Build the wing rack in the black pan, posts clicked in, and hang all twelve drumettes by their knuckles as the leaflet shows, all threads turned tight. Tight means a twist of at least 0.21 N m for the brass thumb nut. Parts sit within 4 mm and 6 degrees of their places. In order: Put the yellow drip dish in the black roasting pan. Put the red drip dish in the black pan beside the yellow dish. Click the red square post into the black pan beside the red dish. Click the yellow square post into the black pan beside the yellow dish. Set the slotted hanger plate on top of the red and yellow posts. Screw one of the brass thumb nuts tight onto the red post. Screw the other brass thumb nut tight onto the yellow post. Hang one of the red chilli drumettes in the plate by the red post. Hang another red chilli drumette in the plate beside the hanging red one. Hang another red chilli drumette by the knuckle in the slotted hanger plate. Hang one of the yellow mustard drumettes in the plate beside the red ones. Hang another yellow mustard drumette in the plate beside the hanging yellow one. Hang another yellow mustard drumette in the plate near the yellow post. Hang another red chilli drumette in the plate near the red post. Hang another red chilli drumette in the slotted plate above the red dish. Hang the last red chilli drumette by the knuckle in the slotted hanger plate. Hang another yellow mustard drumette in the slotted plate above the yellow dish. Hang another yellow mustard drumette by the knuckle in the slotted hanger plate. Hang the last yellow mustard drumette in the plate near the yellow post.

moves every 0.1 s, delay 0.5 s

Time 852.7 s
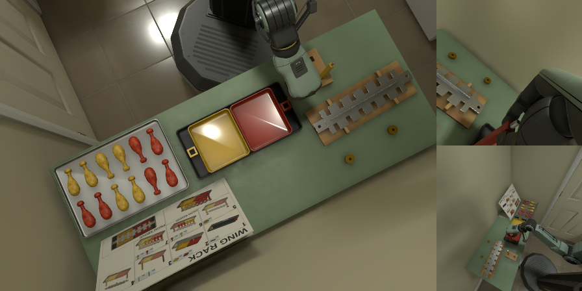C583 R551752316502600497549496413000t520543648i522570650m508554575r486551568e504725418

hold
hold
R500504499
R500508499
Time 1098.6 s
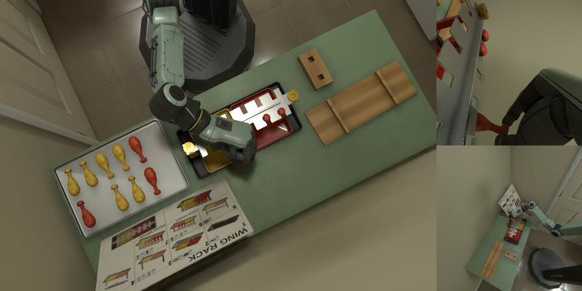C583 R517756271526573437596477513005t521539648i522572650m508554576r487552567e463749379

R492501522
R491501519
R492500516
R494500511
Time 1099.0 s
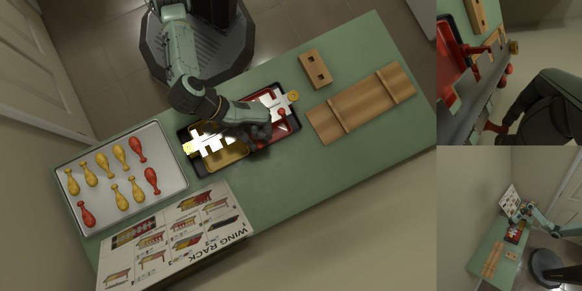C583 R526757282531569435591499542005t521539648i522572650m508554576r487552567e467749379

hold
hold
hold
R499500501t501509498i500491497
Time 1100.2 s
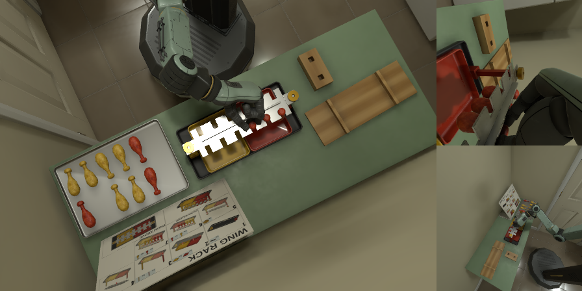C583 R521758294532570436590500544008t521537649i522574651m508554576r487552567e465753389

R487476504503506495500t499499500i499502500m500500507r500499506
R476484501506511491500m500499504r500499506
R467492497509516488500m500500503r500498505
R459496494511520484500r500498504
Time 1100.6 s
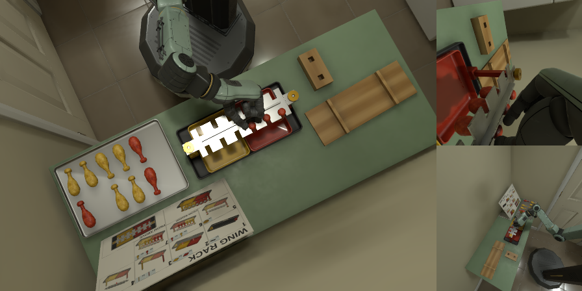C583 R521754295532570436590500544011t521535648i522577650m508554576r487552568e464753389

R455498493513523482500m499500503
R454498493513524481500m499500503
R455500493512524481500r500500501
R456503493512524481500m500500502
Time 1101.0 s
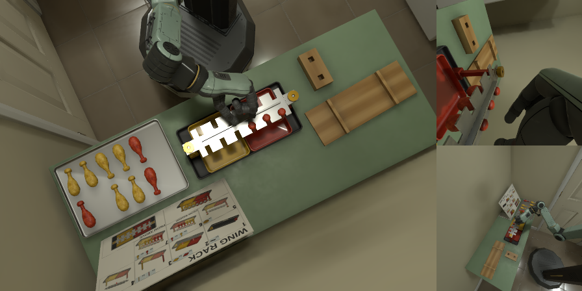C583 R513746296531571436594488533015t520533648i521580650m508553584r487550576e462753389

R456504492512525482500m500499502
R456507491511525482500
R457509490511525482500
R457511490511525482500
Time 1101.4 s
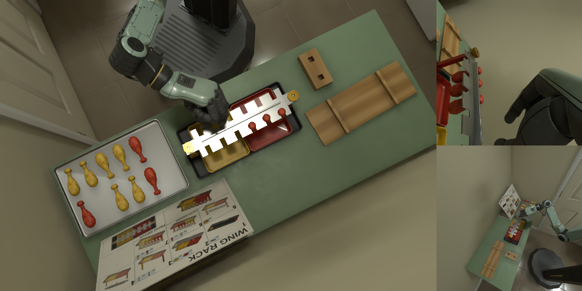C583 R493745293530575441591459495015t520533648i521580650m508553588r487548579e456756396

R458514490511525482500
R459516489511526482500
R460519489511526482500
R458520489510526482500
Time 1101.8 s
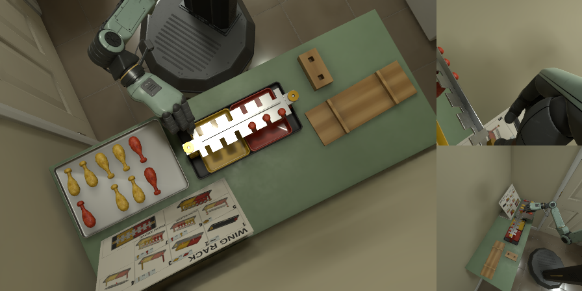C583 R474747290530577444567441456014t520533648i521580650m508552590r487548580e454758405

R456521489510525482500
R455523490511525481500
R453525490511526481500
R452525491510525482500
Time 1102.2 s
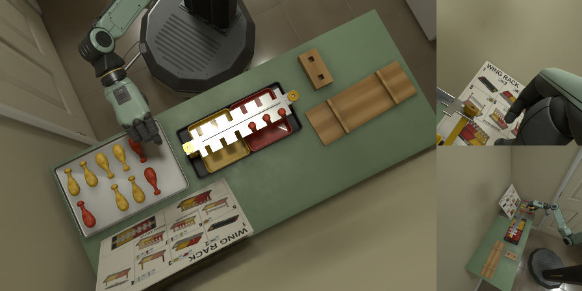C583 R455753285532578446526438426014t520533648i521580650m508552590r487548580e454759411

R451525491510525482500
R449526491511525481500
R449528492510525481500
R450527493510524482500
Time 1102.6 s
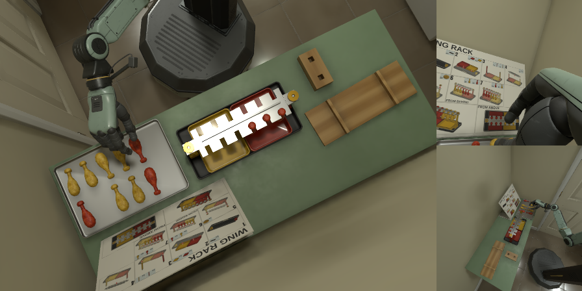C583 R436762281535577446479450416014t520533648i521580650m508552590r487548580e453759412

R454525494509521484500
R464519495507516488500
R476513497505511492500
R488507499503506497500
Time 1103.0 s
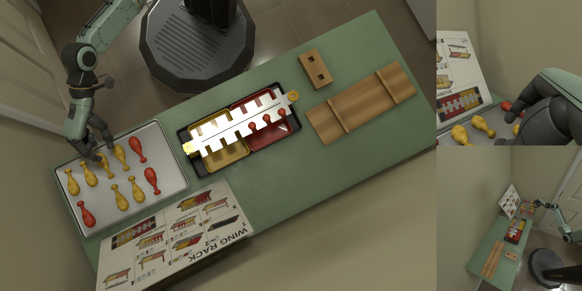C583 R414773277538574444438476426014t520533648i521580650m508552590r487548580e450758408

hold
hold
hold
R498511495
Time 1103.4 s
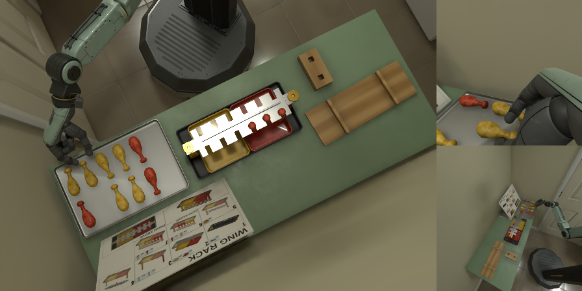C583 R396783274539572442417500445014t520533648i521580650m508552590r487548580e443756400

R496521491
R496524492
R498522495
R499513498500501500500
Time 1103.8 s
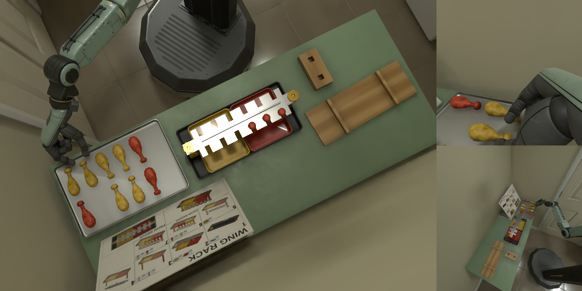C583 R394784274538572442415503448014t520533648i521580650m508552590r487548580e442755398

hold
hold
hold
hold
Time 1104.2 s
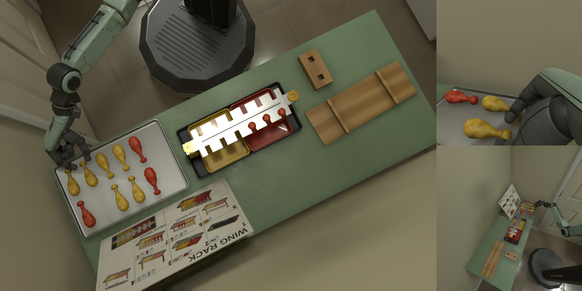C583 R393792271538572442415503447014t520533648i521580650m508552590r487548580e441754396

Rt499502500i500496500
Rt499504500i500495500
Ri500494500
Rt500503500i500494500
Rt500503500i500494500
Ri501496498m500500499
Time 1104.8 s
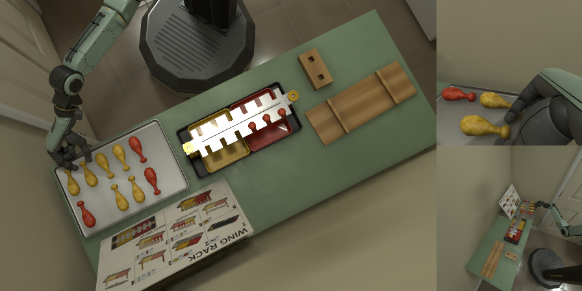C583 R393794271538572442415503448014t520533648i521580650m508552590r487548580e441754396

Rt501510497i502490496m500500497r500500497
R500501500t502518495i503484494m500500496r500500496
Rt502519494i502484494m500500496
R500498500i503483494m500500496r500500496
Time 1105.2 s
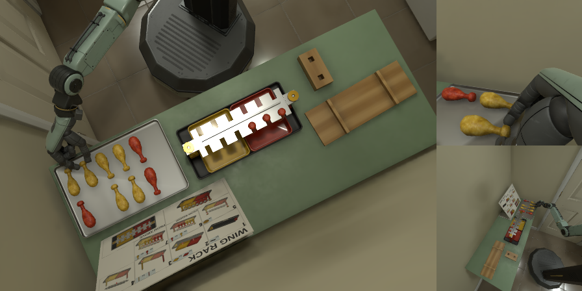C583 R393794271538572442415503448008t519536648i521574651m508552590r487548580e441754396

R500489500m500500496
R500479500m500500496r500500497
R500476500m500500496r500501497
R500478500
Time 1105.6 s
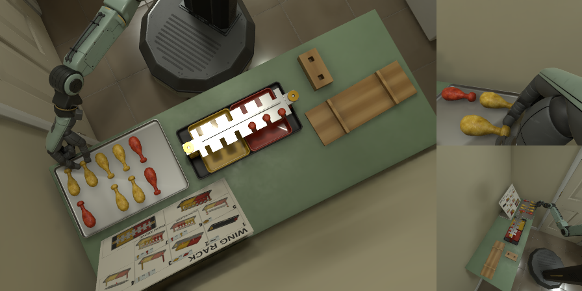C583 R393795271538572442415503448006t519537648i522572650m508552587r487548577e441754396

R500487500m500500496r500501497
hold
R500500500m500501497r500501497
hold
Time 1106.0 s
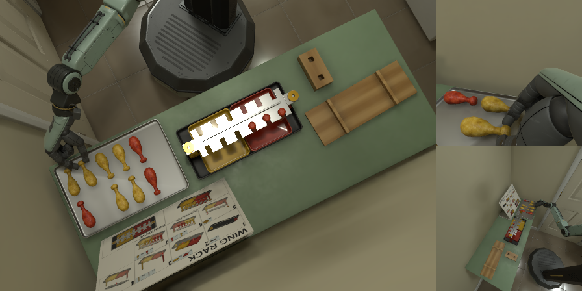C583 R393790271538572442415503448005t519538648i522572650m508553582r487548573e441754396

R502498500499499500500
R509494499498496503500t503517494r500501499
R520489498496492507500
R534481496494486512500
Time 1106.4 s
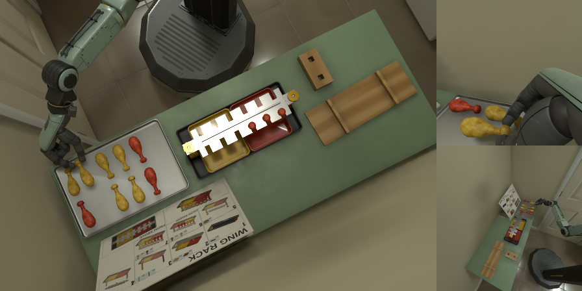C583 R393784271538572442415503448005t519538648i523572650m508553578r487550570e441754396

R545475495492480517500
R551473494490477519500
R553473493489476519500
R553474492489476519500
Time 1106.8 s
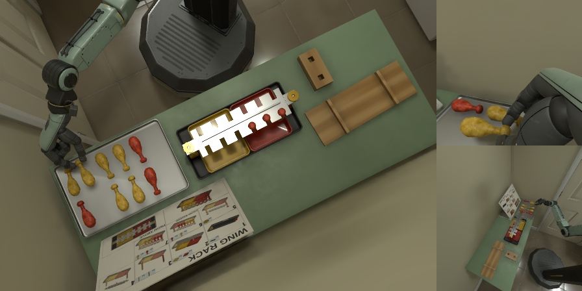C583 R395783271538572442416500446005t519539648i522572650m508554576r487551568e441754396

R553475492489475519500
R553477492490475519500
R553479491490475519500
R553481490489474518500
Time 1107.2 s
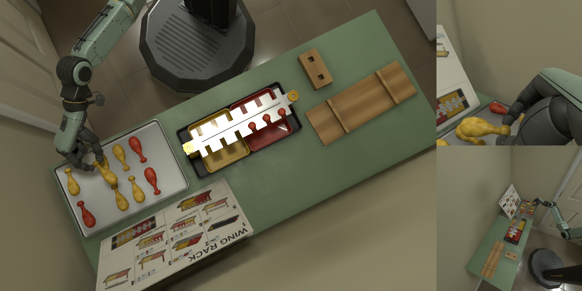C583 R413773269536575444436475427005t520539648i523572650m508554576r487551567e447756400

R553483489489474518500
R552485489490475518500
R551487489490475519500t504517495
R549490491490474519500
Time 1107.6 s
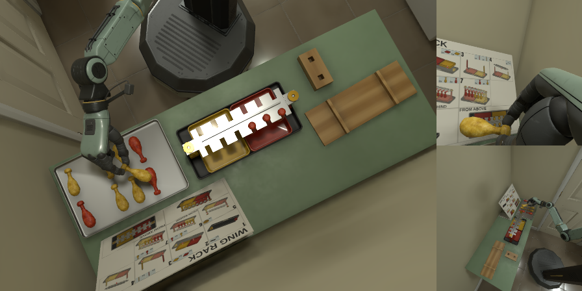C583 R436763266533576445477450417005t520539648i523572650m508554576r487551567e449757400

R548493494491474518500
R546495499491474518500
R544497503491474519500
R542499508491474519500
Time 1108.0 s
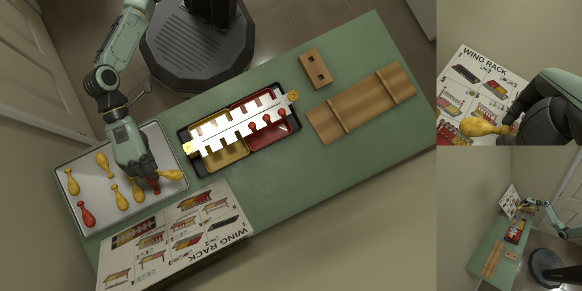C583 R459755261531577445524437426005t520539648i523572650m508554576r487551567e450755393

R540501511491474518500
R538502515491474518500
R536504518491474518500
R535506521492474519500
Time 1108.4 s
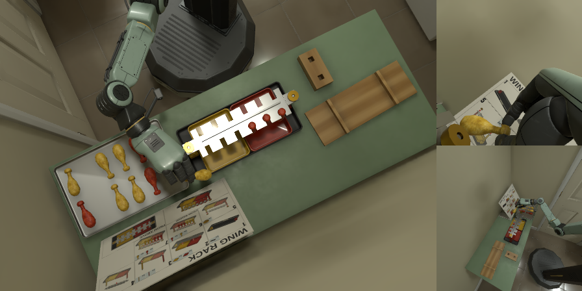C583 R480752259530578445566442453005t521538648i523572650m508554576r487551567e452750382

R533506522492474519500
R530506522493477516500
R524506522494480514500
R513506523496486510500
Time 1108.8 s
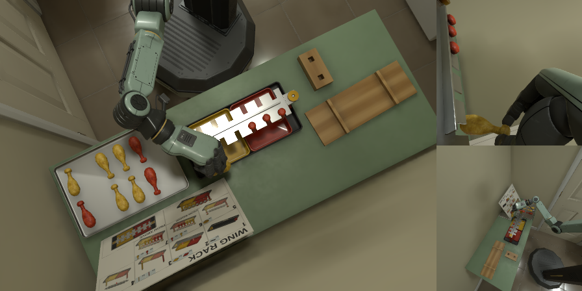C583 R498752264528578445592461492005t521538648i523572650m508554576r487551567e456747374

R502504523498492505500
R495503522499496502500
R492501519500499501500
R492501516
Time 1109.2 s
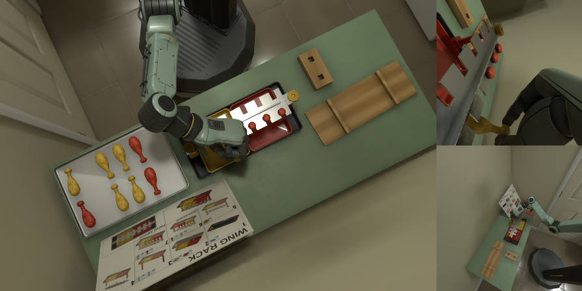C583 R512755273527578444595488530005t521538648i523572650m508554576r487551567e462744370

R493500513
R496500508
hold
hold
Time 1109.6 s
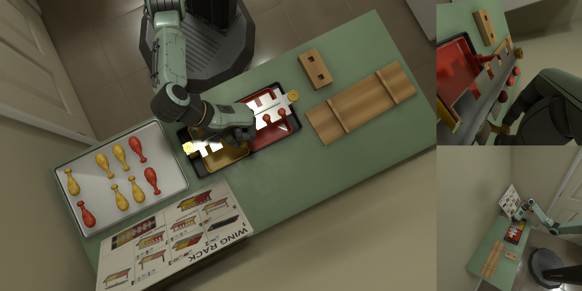C583 R515757283528578444590500545005t522538648i523572650m508554576r487551567e464746374

hold
R500500501t500509498i500491498
R499501502t501500500i500499500
Rt500499500i501500500
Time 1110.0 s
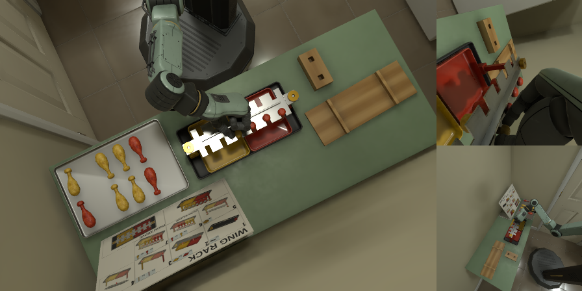C583 R512757289527579444590500544005t522538648i523572650m508554576r487551567e463749379

Ri501500500
Rt500500499i500501499
R500499500t500500499
R499489503t500498500i500503500
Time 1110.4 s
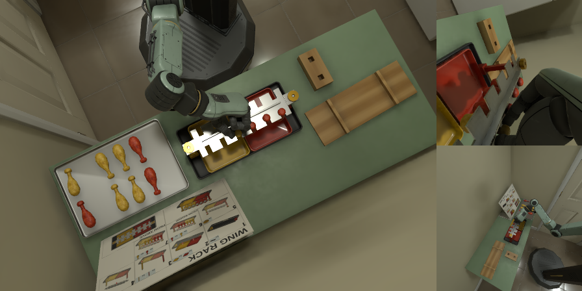C583 R512757289527579445590500544005t521538648i522572650m508554576r487551567e463749379

R497478505t500497500i500503500
R493474505501503498500t499498500i499504500m500499505r500498504
R488475503503507496500t499499500m500498508r500497507
R478483499505513492500t499499501m500498509r500498509
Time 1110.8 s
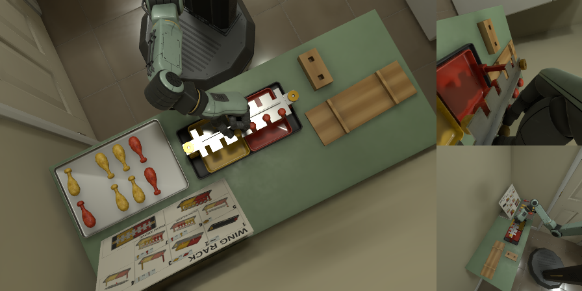C583 R511757289527579445590500544009t522536648i522574650m508554576r487551567e463749379

R469491495507518488500t499499501i499501501m500498505r500499507
R462496493509523485500m500500503r500500505
R458497492510526483500t499500500m500500503r500500503
R457499492510528483500
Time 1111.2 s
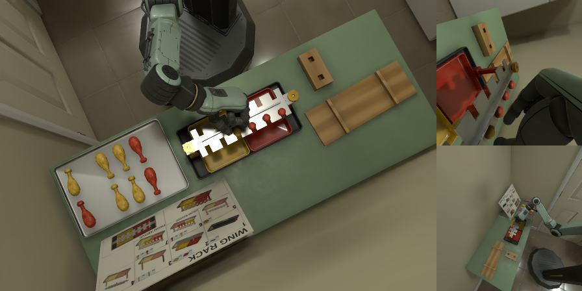C583 R510750291527579445590499543013t521534648i522577650m508553577r487551568e462748377

R457500492510528483500m500501502
R458502491510528482500
R457504490509528483500m500501501
R457507490509528483500m500501501
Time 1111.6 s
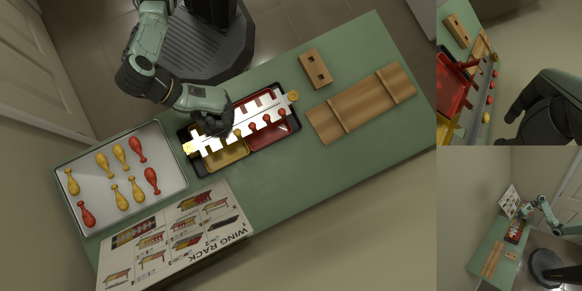C583 R497744289526580446597480517014t520532649i521580650m508551586r487548578e456750381

R457508490509528483500m500501501
R457511490508528483500
R458513489508528483500
R458516488508529483500
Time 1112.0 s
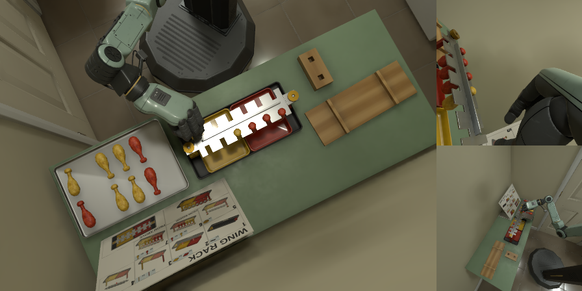C583 R478744286526582449585455472014t520533649i521580651m508551588r487548579e451754391

R457519488507529483500
R456521489507528483500
R454522490507528482500
R452524491507528481500
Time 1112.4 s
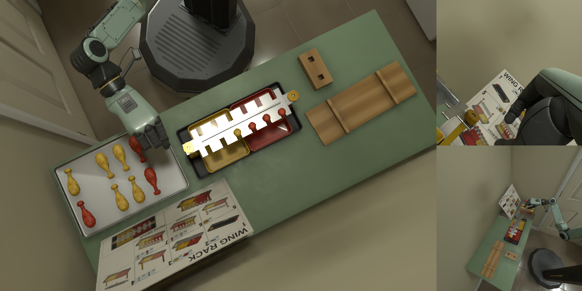C583 R459748281527582450551443435014t520533649i521580651m508552589r487548579e450756399

R451525492507528481500
R450525492507528482500
R449527493507527482500
R448528493506527481500
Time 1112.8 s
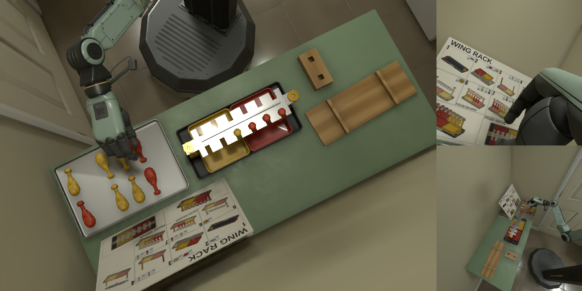C583 R440755276528581448503445416014t520533649i521580651m508552589r487548579e450757404

R447528494506527481500
R448528495506526481500
R451527496506524483500
R462521497505518487500
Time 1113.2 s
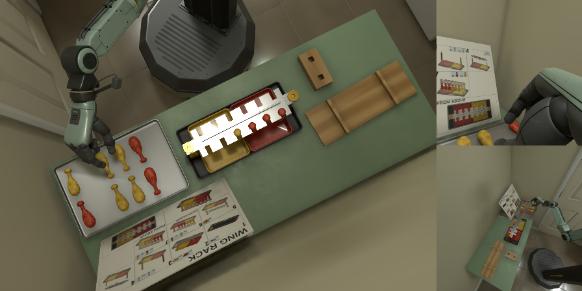C583 R419765272530578445454461420014t520533649i521580651m508552589r487548579e448757403

R476514498503512492500
R488507499502506497500
R497502500
hold
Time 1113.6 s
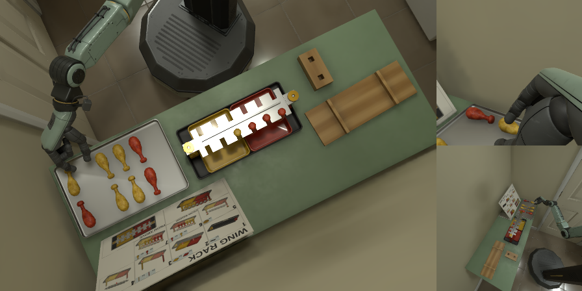C583 R396777269531573439418488444014t520533649i521580651m508552589r487548579e443755397

hold
R498511496500501500500
R495521492
R495525493500501500500
